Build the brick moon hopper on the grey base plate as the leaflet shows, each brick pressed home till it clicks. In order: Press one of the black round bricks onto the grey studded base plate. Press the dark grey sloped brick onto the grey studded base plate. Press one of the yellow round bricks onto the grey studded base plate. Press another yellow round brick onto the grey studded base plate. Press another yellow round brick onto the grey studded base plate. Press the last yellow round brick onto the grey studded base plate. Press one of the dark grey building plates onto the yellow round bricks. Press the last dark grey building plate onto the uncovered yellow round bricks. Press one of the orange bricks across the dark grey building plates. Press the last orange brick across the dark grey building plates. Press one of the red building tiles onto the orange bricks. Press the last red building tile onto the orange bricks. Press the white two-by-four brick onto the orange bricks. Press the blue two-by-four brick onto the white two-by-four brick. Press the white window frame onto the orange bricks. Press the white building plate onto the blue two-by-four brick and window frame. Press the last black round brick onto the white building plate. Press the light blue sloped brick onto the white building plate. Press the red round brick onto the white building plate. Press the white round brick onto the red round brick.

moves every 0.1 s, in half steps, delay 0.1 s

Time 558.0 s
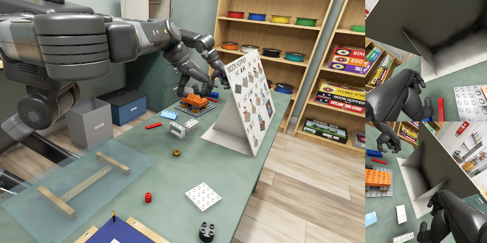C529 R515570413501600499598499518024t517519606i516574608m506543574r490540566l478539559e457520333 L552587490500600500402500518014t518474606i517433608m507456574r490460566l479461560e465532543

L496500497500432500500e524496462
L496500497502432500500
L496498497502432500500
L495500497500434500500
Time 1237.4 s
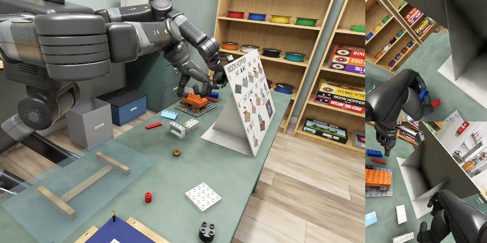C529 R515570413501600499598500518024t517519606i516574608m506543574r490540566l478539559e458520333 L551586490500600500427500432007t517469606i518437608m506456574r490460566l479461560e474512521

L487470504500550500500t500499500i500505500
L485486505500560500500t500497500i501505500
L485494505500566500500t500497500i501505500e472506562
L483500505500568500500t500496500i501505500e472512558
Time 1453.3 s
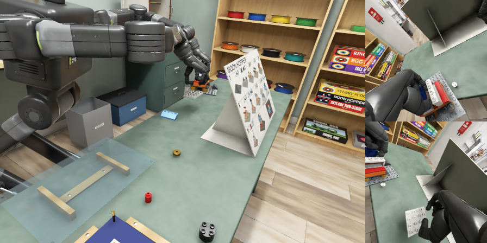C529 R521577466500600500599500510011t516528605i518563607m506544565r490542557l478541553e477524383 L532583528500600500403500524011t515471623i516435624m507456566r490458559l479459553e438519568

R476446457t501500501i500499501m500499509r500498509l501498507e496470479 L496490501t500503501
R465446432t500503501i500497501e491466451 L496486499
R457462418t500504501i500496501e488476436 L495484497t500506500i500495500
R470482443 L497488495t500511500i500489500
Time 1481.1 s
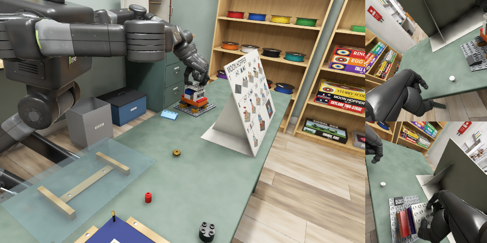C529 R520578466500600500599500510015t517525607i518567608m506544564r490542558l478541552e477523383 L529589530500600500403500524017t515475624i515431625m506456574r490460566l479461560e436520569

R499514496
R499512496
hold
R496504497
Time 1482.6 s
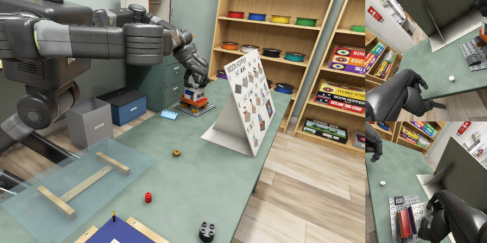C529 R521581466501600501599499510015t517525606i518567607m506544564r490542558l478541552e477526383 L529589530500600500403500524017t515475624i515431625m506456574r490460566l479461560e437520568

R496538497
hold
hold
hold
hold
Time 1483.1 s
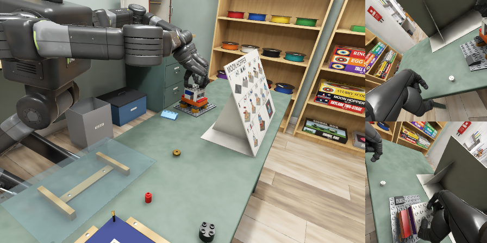C529 R521581466501600501599499510015t517525605i517567607m506544564r490542558l478541552e477526383 L529589530500600500403500524017t515475624i515431625m506456574r490460566l479461560e437520568

R497520495t500501500i500497500
R497506495t500501500i500499500e500496518
R496502497t500499500i500501500
R496500497t500498500i500502500
R495492497t500497500i500503500
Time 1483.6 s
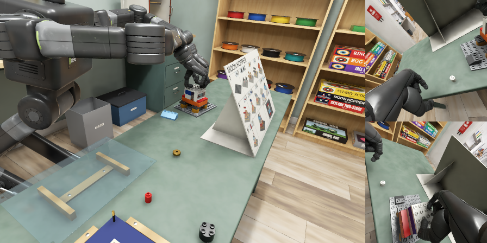C529 R521581466500600500599500510016t517525606i517567607m506544564r490542558l478541552e477525383 L530590530500600500403500524017t515475624i515431625m506456574r490460566l479461560e437520569

R492484498t500500501i500498501m500499510r500498508l501498508
R488486508t500500501i500496501
R484494517
R487500516t500499500i501495500
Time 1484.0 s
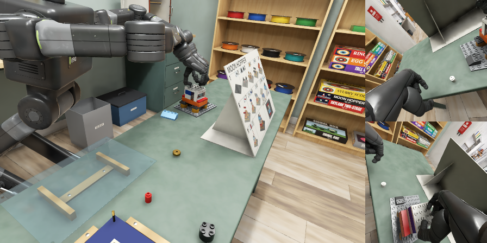C529 R520579467500600500599500510016t517524607i517566608m506543573r490540565l479539559e477524383 L529589530500600500403500524017t515475624i515431625m506456574r490460566l479461560e436520569

R493502505i501495500
Ri501495500
Ri500495500
Ri500495500
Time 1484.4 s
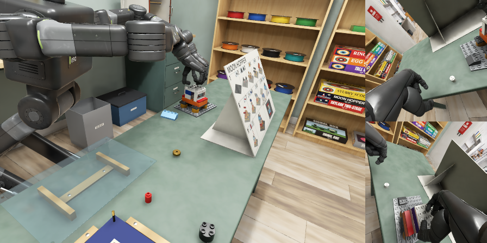C529 R519579468500600500600500510014t517523606i518560608m506543574r490540566l479539560e477524385 L529589530500600500403500524017t515475624i515431625m506456574r490460566l479461560e436520569

Ri500495500
R498504498i501495500
Ri501495500
R496506497t500504499i501497498
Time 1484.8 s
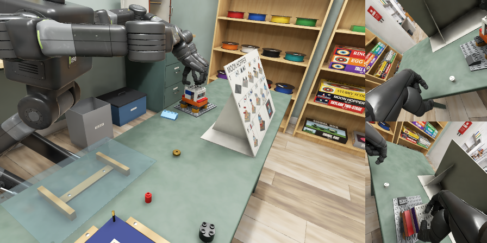C529 R519579468500600500600500510011t517523606i519554608m506543574r490540566l479539560e477524385 L529589530500600500403500524017t515475624i515431625m506456574r490460566l479461560e436520569

R496508497t501512496i502492494m500500498r500501498l500500498
R496512497t501504500i500498500m500500501r501500500l500499500
R496514497t500504501m500500501r500500501
R496516497t500503502l500500501
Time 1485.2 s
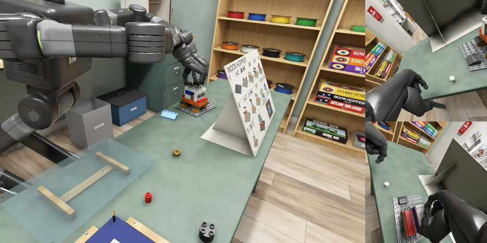C529 R519580468500600500599500510001t518530605i521549606m506543574r490540565l479539559e477525385 L529589530500600500403500524017t515475624i515431625m506456574r490460566l479461560e436520569

R496516497
R497522495t500505501
R499526496t500504501
R499530496t500504501
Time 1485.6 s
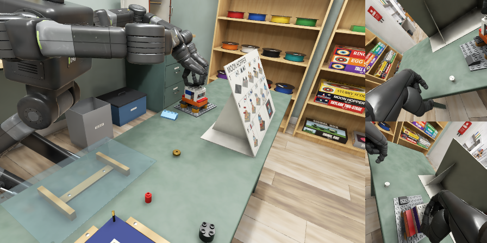C529 R519581469501600501599499510000t517535605i520549606m506543575r490540566l478539560e477526385 L529589530500600500403500524017t515475624i515431625m506456574r490460566l479461560e436520569

R499534496t500504501
R497534495t500503502
Ri499502503
hold
hold
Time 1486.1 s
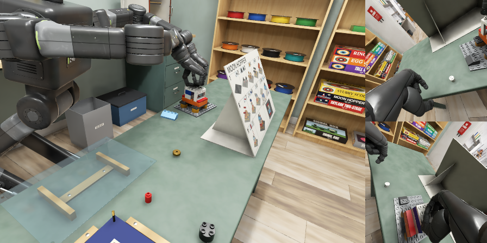C529 R519581469501600501599498510000t517538604i520549605m506543575r490540566l478539560e477526386 L529589530500600500403500524017t515475624i515431625m506456574r490460566l479461560e437520568

hold
R497516493t501501501i500500502m500500499e500502518
R497500493t501504499i500498500m500500498r500500498l501500499e500492520
R499492496t501501500i500501501m500500499r500500499
R497486495t501497502i499508502
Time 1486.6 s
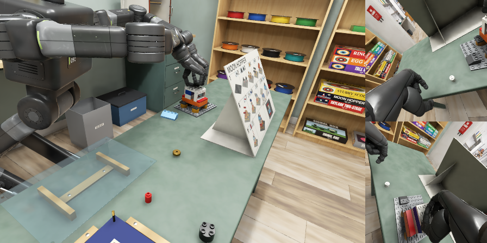C529 R519581469500600500599500510000t517538605i520549606m507543573r490540565l479539559e477525386 L530590530500600500403500524017t515475624i515431625m506456574r490460566l479461560e437520568

R495484497t500493503i498513502m500500501r500500501
R493486496t500494502l500500501
R496482497t500496500
R498478498t500499499
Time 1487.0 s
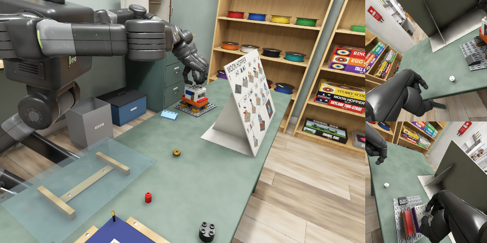C529 R519578468500600500599500510005t518532607i518561608m507543574r490540566l479539560e477523385 L529589530500600500403500524017t515475624i515431625m506456574r490460566l479461560e436520569

R498480498
R496488497
hold
hold
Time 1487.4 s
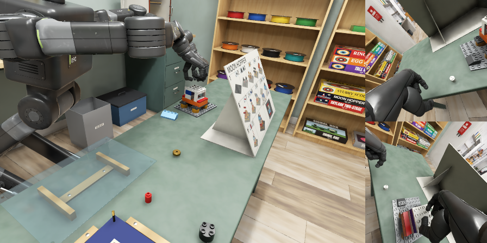C529 R519574468500600500599500510006t518531606i518562608m507543574r490540566l479539560e477521385 L529589530500600500403500524017t515475624i515431625m506456574r490460566l479461560e436520569

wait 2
Rt500497504i499505506m499500504
Rt500486514i499517515m499505523
Rt501473518i500531517m498528544
Rt501464512i506533509m498552543
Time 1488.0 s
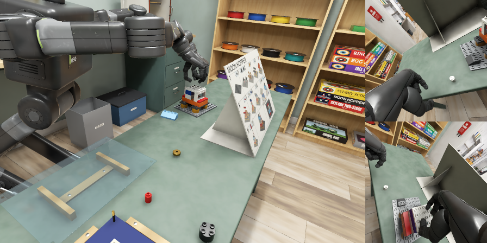C529 R519574468500600500599500510022t518523616i516574620m507545590r490540566l479539560e477521385 L529589530500600500403500524017t515475624i515431625m506456574r490460566l479461560e436520569

Rt498472504m498553526
Rt497484499i505510499m503534507
R496500497t497493498i502506499m503517500
hold
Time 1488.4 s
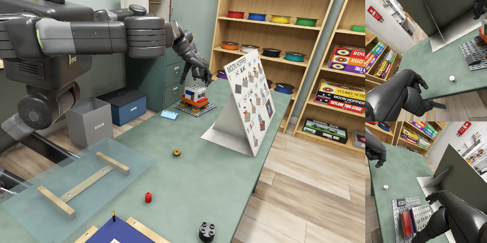C529 R519574468500600500599500510096t516490624i523603625m505601626r490540566l479539560e477521385 L529589530500600500403500524017t515475624i515431625m506456574r490460566l479461560e436520569

hold
Rm500501500
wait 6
R497502495t500503501i501499500m500499500
R498502489t500511501i501494500m500493500
R497502475t500516501i500489500m500488500
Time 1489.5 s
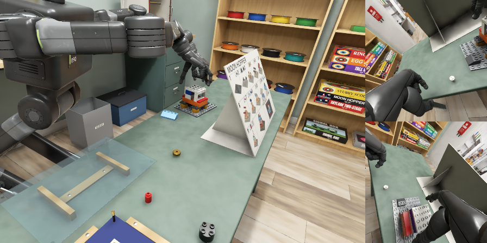C529 R519574468500600500599500510096t515488623i523603625m506606625r490540566l479539560e477521385 L529589530500600500403500524017t515475624i515431625m506456574r490460566l479461560e436520569

R497500444500498500500t500514500i500491499m500488500
R497500410500496500500t500512500i500490500m500488500e495500434
R500500378502496500500t500513500i500488500m500488500e486498404
R499502361500496500500t500507500i500487500m500488500e475502387
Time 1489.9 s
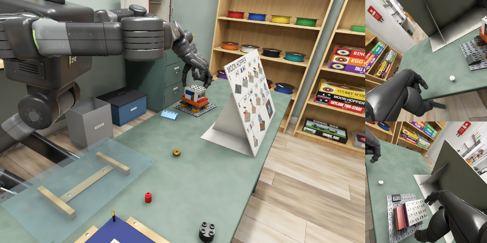C529 R519574459501600500599500511071t515505624i524591625m506592625r490540566l479539560e476521375 L529589530500600500403500524017t515475624i515431625m506456574r490460566l479461560e436520569

R496502353500494500500t500505500i500495500m500489500e465504387
R496502353500494502500t500503500i500495500m500495500
R496500353500496502500t500499500i500499500m500500501
R498502355500496500500t500504500i500496500m500499500r500500499l500500499
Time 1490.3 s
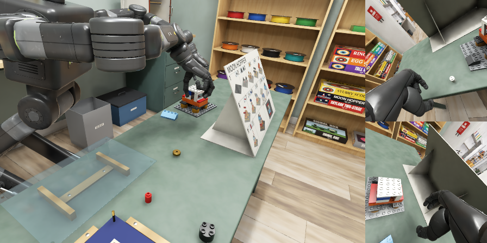C529 R519574430501600500599499515050t515514624i524580625m506579625r490540566l479539560e468521348 L529589530500600500403500524017t515475624i515431625m506456574r490460566l479461560e436520569

R498502353500494500500t500501500i500499500r501500500e432506409
R498502353t500504500i500498500m500497499r500501500e428504419
R499500351500496500500t500510499i500495500m500494499r500501498l500500498e425504428
R497502351500494500500t500501500i501500500m500499500r499500500l500500501e426506441
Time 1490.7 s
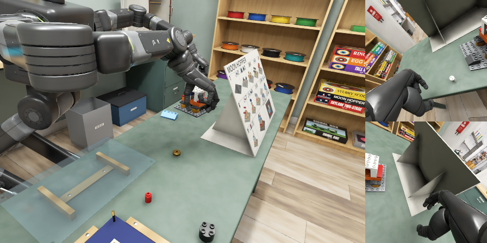C529 R519574401500600500598500518046t515516624i524577625m506578625r490540566l479539559e451523326 L529589530500600500403500524017t515475624i515431625m506456574r490460566l479461560e436520569

R498502353500494500500t500498500i500501500m500501500r500499501
R498502353500496500500i500503500
R498502353500496500500
R498502353498494500500
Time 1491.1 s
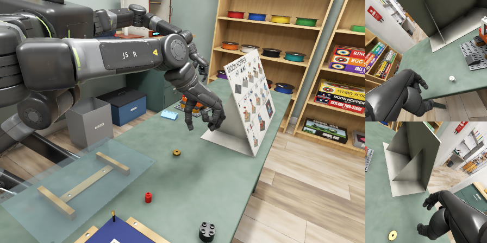C529 R519574372500600501598500521044t515517624i524577625m506577625r490540566l478539560e433525313 L529589530500600500403500524017t515475624i515431625m506456574r490460566l479461560e436520569

R499502351498494500500
R498502353500494500500e473500491
R497504359500494500500
R497506363
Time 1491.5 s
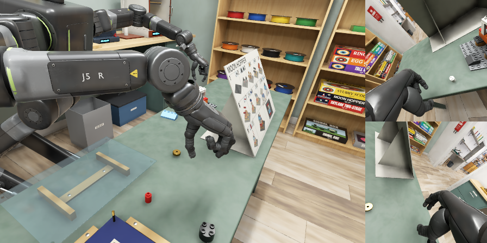C529 R519574342500600501597500525045t515517624i524577625m506577625r490540566l478539560e420527307 L529589530500600500403500524017t515475624i515431625m506456574r490460566l479461560e436520569

R496522387498496500500
R499538420
R498560457
R498570481500498500500
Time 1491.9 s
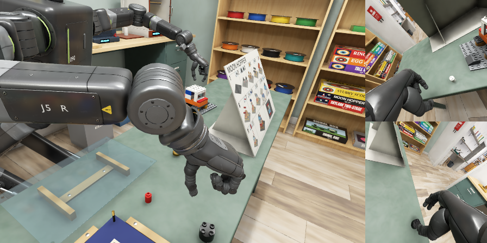C529 R519578319500600500596500527045t515517624i524577625m506577625r490540566l478539560e417529306 L529589530500600500403500524017t515475624i515431625m506456574r490460566l479461560e436519569

R497560493
R498538498
R498518500
hold
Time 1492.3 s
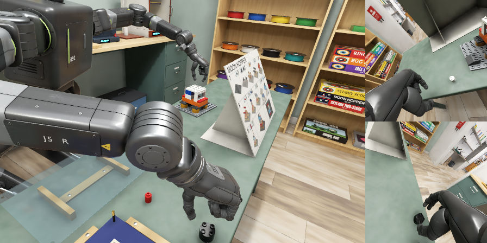C529 R519589317500600500596500528045t515517624i524577625m506577625r490540566l478539560e418531307 L529589530500600500403500524017t515475624i515431625m506456574r490460566l479461560e436519569

hold
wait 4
R501504496
R504508493
R504514491
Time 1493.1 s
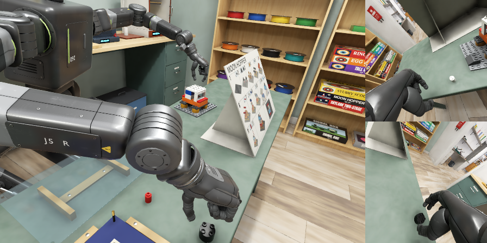C529 R519589317500600500596500528045t515517624i524577625m506577625r490540566l478539560e418531307 L529589530500600500403500524017t515475624i515431625m506456574r490460566l479461560e436519569

R504522489
R504528491
R502534492e525502507
R501532496
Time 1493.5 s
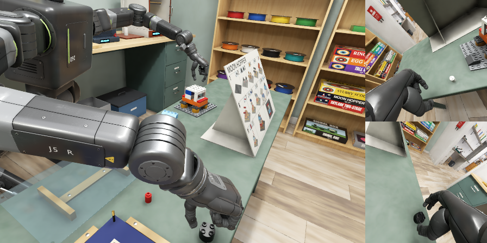C529 R521593315500600500596500528045t515517624i524577625m506577625r490540566l478539560e420533307 L529589530500600500403500524017t515475624i515431625m506456574r490460566l479461560e436519569

R499530496t500503500i500497500m500498500
R498522498t500505500i500495500m500496500
R496518497t500505500i500495500m500496500
Rt500504500i500495500m500496500
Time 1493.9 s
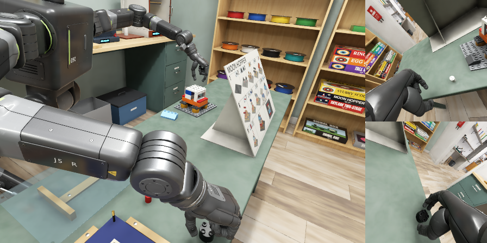C529 R521598315500600500596500528041t515519624i524575625m506575625r490540566l478539560e421533308 L529589530500600500403500524017t515475624i515431625m506456574r490460566l479461560e436520569

Rt500504500i500495500m500496500
Ri500495500m500496500
Rt500503500i500495500m500496500
Rt500504500i500495500m500496500
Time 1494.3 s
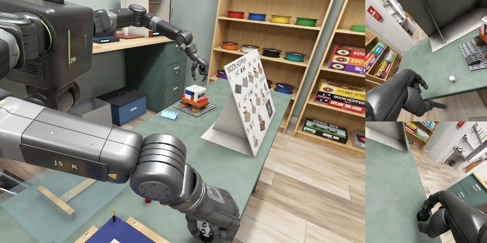C529 R521599315500600500596500528030t515524624i524568625m506570625r490540566l478539560e421534308 L529589530500600500403500524017t515475624i515431625m506456574r490460566l479461560e436520569

Rt500499500i500499500m500496500
Rm500496501
R498498500t500505499i499496499m500499500l501500499
R498490500t501515497i499492498m500497498r500501498l501500498
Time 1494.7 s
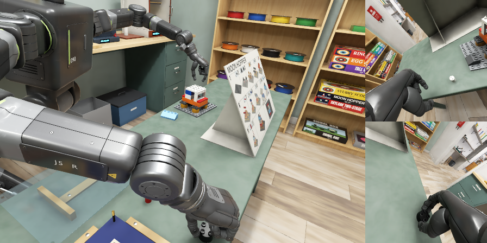C529 R521599315500600500596500528028t515523624i524566626m506566625r490540566l478539560e421534308 L529589530500600500403500524017t515475624i515431625m506456574r490460566l479461560e436520569

R497462514500502500500t501516496m500497497r500500497l501500497
R497426536500504500500t501517496i499492498m500494498r500500497
R496392573500506500500t502517496i499490498m500493498r500500497l501500497
R495372609500508500500t502518495i498489497m499492497r500500497
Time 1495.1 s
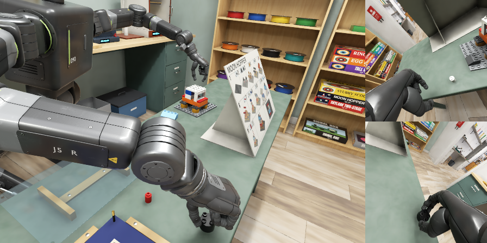C529 R521591319500600500596500527025t515526624i524566626m506567625r490540564l479539557e419531307 L529589530500600500403500524017t515475624i515431625m506456574r490460566l479461560e436520569

R494378635500512500500t503520494i498488496m499491496r500500497l500500498
R494404646500512500500t503523493i498487496m499490496r500500497l500500498e549464518
R493440649502514500500l500500498e564466525
R493472647502514500500r500501497l500501498e582472537
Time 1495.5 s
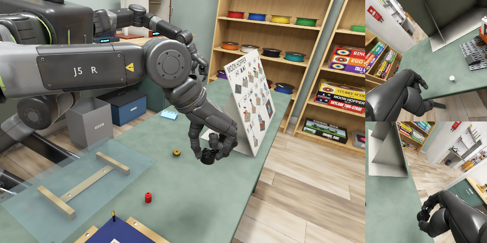C529 R520568344501600500598500520024t515526624i524565625m506566624r490540560l479539554e421526308 L529589530500600500403500524017t515475624i515431625m506456574r490460566l479461560e436520569

R491494647502514502500l500501498e591476544
R493500651502512500500
R491504649502512500500
R493502651502512500500r499501499l500501499
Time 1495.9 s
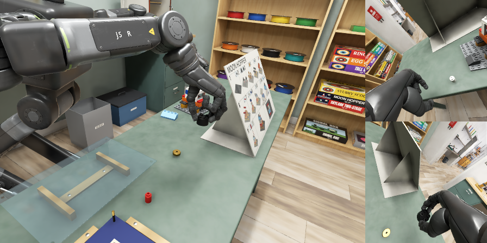C529 R519564374500600500599500511024t515526624i524565626m506566624r490541557l479540552e435521314 L529589530500600500403500524017t515475624i515431625m506456574r490460566l479461560e436520569

R493502647502514500500e615476600
R493502649502514500500e612472616
R491502647500514500500r500502499l500501499e605476629
R491500649500512500500e596480643
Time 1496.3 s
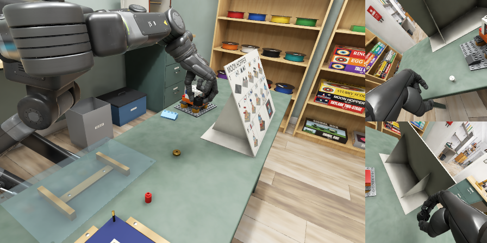C529 R518564405500600500600500502024t515526624i524565626m506566624r490541557l478541551e455517331 L529589530500600500403500524017t515475624i515431625m506456574r490460566l479461560e436520569

R491502649500512498500e584488651
R493498649502512498500e570490663
R491502647502512500500e555496666
R492500645500512500500e539498673
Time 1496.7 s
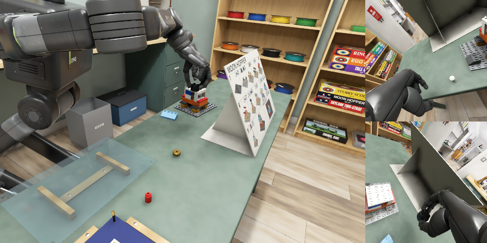C529 R517564435500600500600500493024t515526624i524565626m506566624r490543556l478542550e470513357 L529589530500600500403500524017t515475624i515431625m506456574r490460566l479461560e436520569

R491504631500512498500e524502660
R492508602500510498500
R493520566
R496538530e507548556
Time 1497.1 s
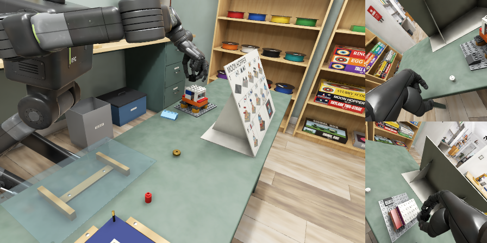C529 R516565462500600500599500485024t515526624i524565626m506566624r490543556l478542550e475512384 L529589530500600500403500524017t515475624i515431625m506456574r490460566l479461560e436520569

R496544507e507554528
R496538497502500500500e504540519
R496520497e502520523
hold
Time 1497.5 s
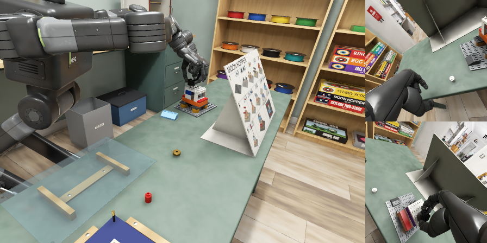C529 R515572466500600500599500484024t515526624i524565626m506566624r490543556l478542550e476519389 L530589530500600500403500524017t515475624i515431625m506456574r490460566l479461560e436520569

Rt504523493i497486496
hold
hold
hold
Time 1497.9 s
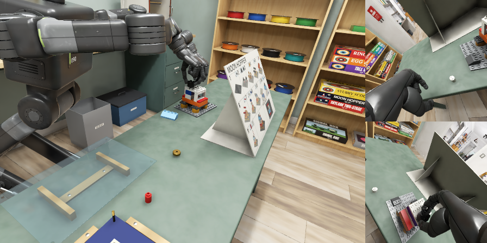C529 R515573466500600500599500484024t515526624i523565626m505565624r490543556l478542550e476520389 L529589530500600500403500524017t515475624i515431625m506456574r490460566l479461560e436520569

hold
hold
R497500495
hold
hold
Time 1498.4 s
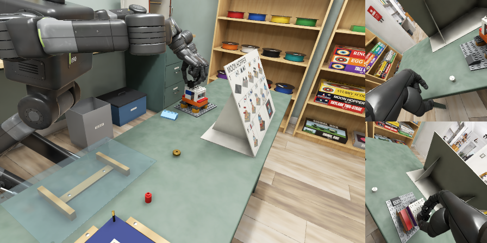C529 R515573466500600500599500484024t516526624i523565626m505565624r490543556l478542550e476520389 L529589530500600500403500524017t515475624i515431625m506456574r490460566l479461560e436520569

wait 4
R498502498506500499500t502524492i499486495m501492497
R498502498511500498500
R499504496509500498500
R499506496
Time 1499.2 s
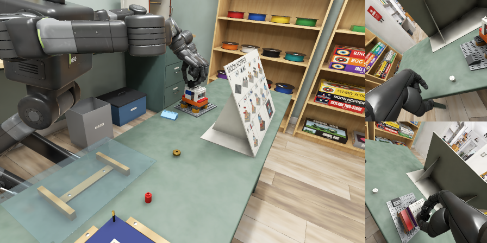C529 R515573466501600504599500484024t515526624i524565625m507566625r490543556l478542550e477521387 L529589530500600500403500524017t515475624i515431625m506456574r490460566l479461560e436520569

R496510497
R496510499
hold
hold
